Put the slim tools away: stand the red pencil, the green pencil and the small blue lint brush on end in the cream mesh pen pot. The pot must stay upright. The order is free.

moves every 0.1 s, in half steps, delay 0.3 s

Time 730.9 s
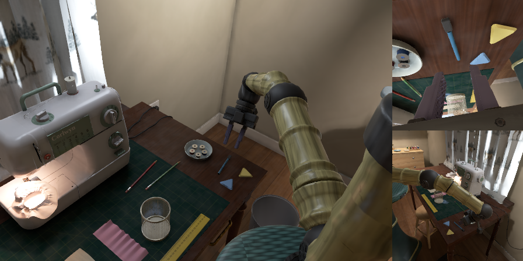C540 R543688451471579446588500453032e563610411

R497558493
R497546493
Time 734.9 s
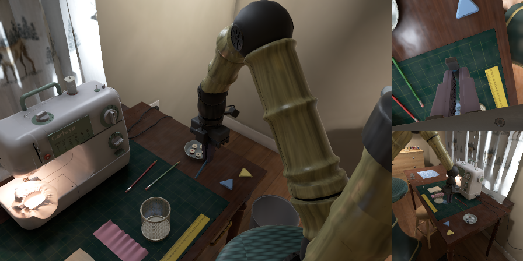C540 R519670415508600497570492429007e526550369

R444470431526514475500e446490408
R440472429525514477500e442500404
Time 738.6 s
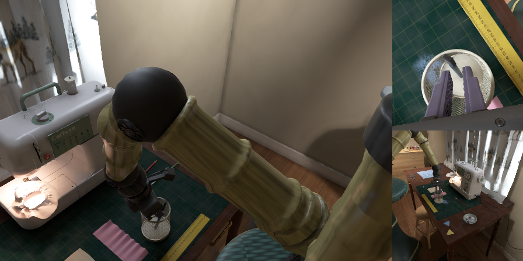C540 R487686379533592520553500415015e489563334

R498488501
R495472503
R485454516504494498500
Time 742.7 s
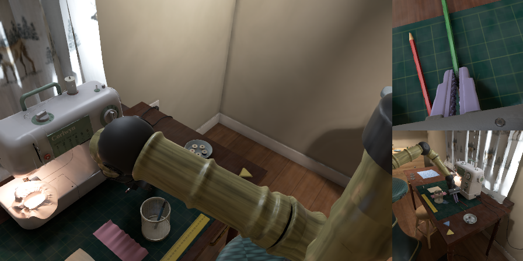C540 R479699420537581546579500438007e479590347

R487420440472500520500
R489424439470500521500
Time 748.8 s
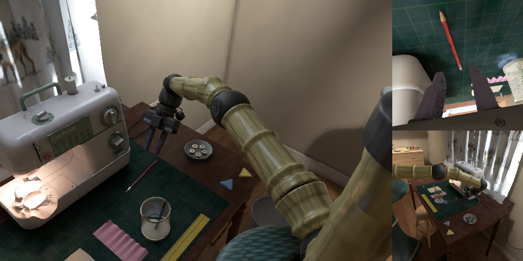C540 R475687438470579447587499450032e529615404

hold
hold
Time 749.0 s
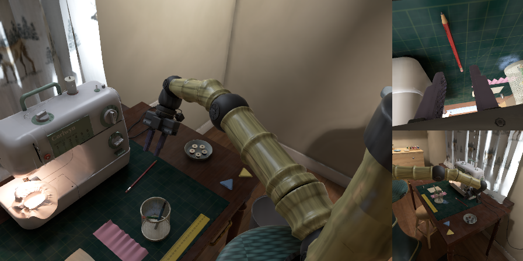C540 R475688438470579446587500451032e529616404

R500510500
R497522499
R495542494
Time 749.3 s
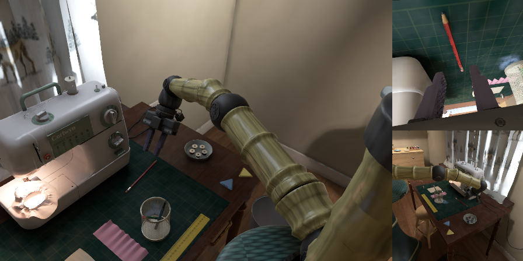C540 R475688438470579447587500451032e529616404

R493558490
R494558492
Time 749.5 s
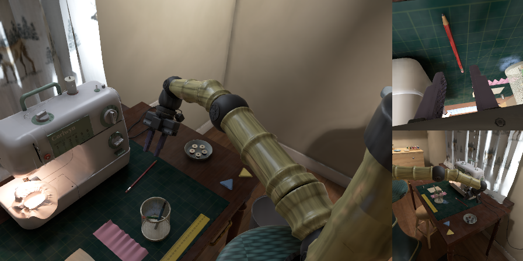C540 R475690438469579447587500450032e528618404

R495546494
R498532496
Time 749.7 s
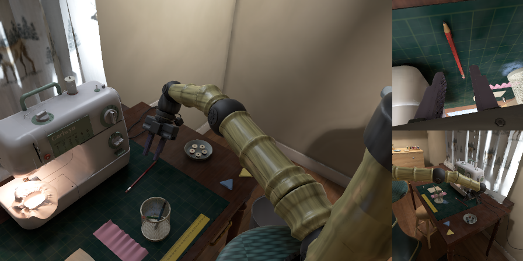C540 R474694437470579446587500451032e528620404

R499520498
R500510500
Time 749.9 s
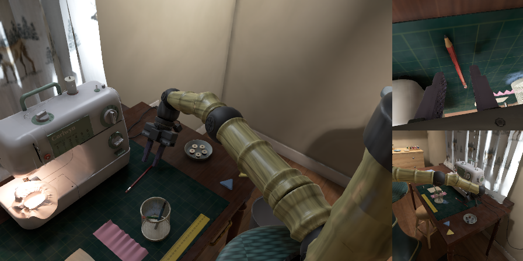C540 R473701436470579446587500451032e527627403

hold
hold
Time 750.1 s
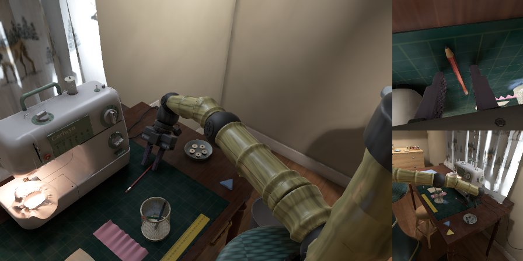C540 R473704436470579447587500451032e526630403

R500498500500500500468
hold
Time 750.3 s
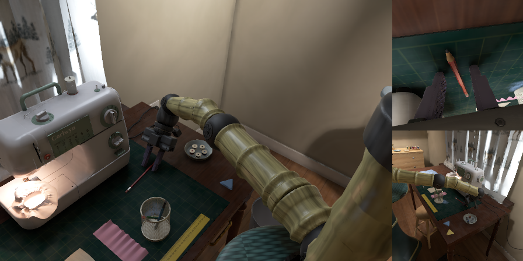C540 R473704436470579447587500451032e526630402

hold
hold
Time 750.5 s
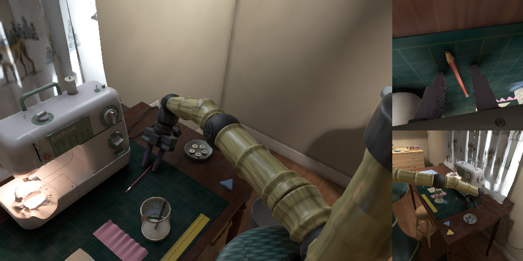C540 R473704436470579447587500451026e526630402

hold
hold
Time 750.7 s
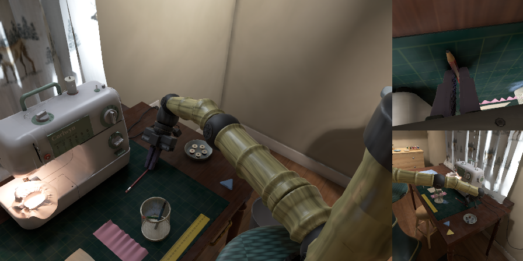C540 R473704436470579447587500451006e526630402

R500488500500500500507
R502476499502502499500
R506458495506504495500
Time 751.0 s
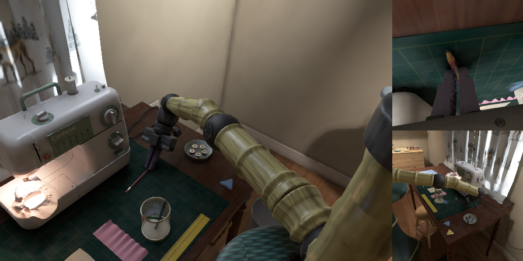C540 R473704436470579447587500451006e526630402

R514444491509504491500
R518434487512506488500
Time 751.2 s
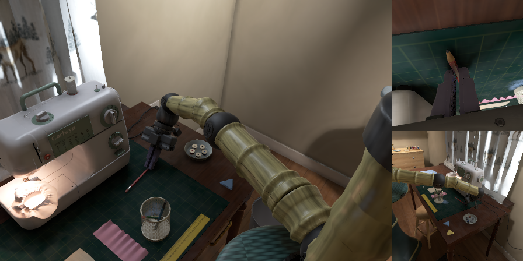C540 R473702436469579447587500450007e527626403

R525428482515508484500
R532420474518510483500
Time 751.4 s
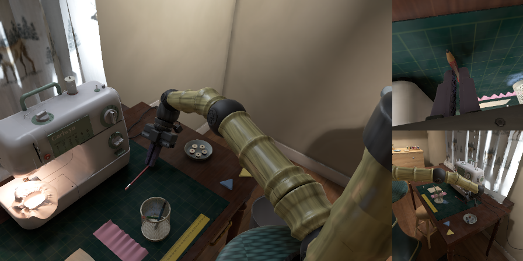C540 R475696435471582450586499449007e529613404

R536414468521510479500
R538414463522512476500
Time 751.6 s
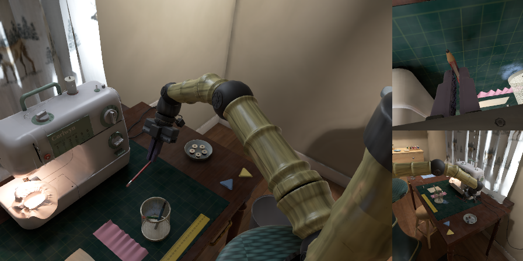C540 R476691434473585454584498447007e529607403

R536416459524512476500
R535418457524512476500
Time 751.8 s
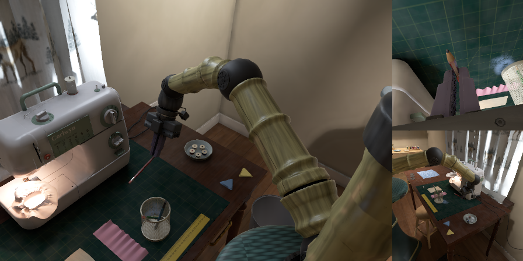C540 R481680430479591464581496442007e531583397

R534422455524512476500
R533428452524514476500
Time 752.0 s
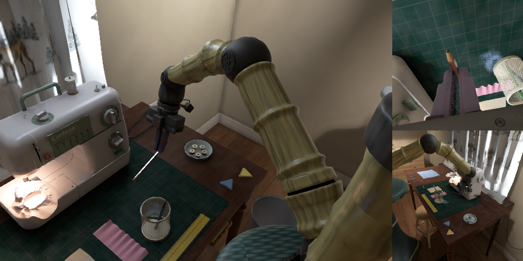C540 R485671426486595473578494438007e530569389

R531430448524514476500
R528432447522512476500
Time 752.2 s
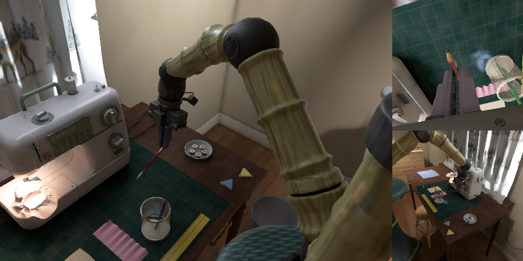C540 R488662421494598483574493434007e529557379

R527438443522512476500
R527444439524512476500
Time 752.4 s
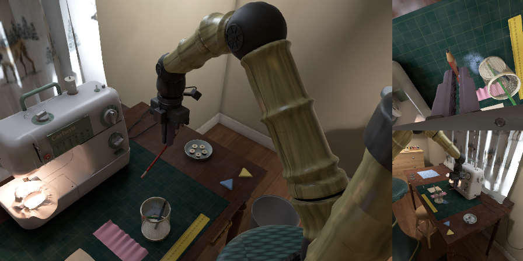C540 R492655416502600492570493429007e527548369

R528450432524514476500
R524460425523514474500
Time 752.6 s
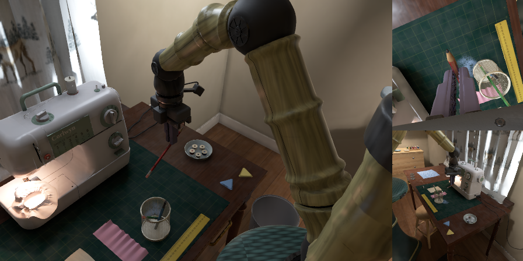C540 R495648410510600500566493425007e527542359

R517480419523514474500
R508502417524512476500
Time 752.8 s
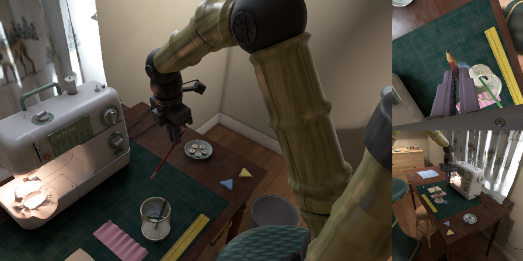C540 R497642403519598508562495422007e526537348

R497524427521510479500e464506457
R488534442517510483500
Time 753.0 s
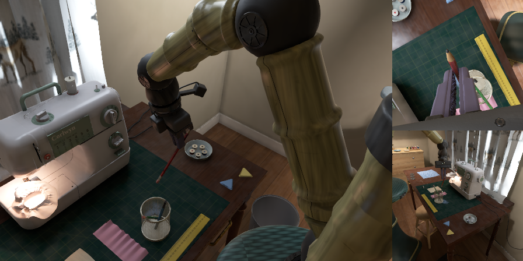C540 R500639394529595515557496418007e525535340

R488532464510508489500
R491520480506504493500
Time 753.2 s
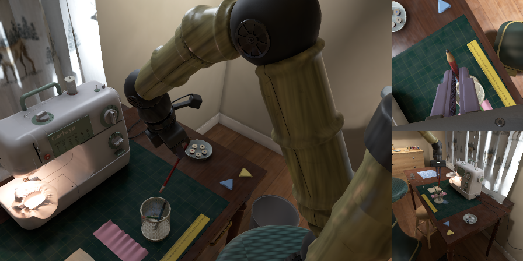C540 R499641385537590522554498416007e522535334

R496508491
hold
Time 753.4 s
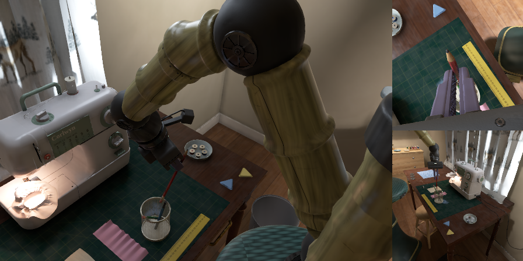C540 R498645381542587525551500414007e517537332

hold
R500510500
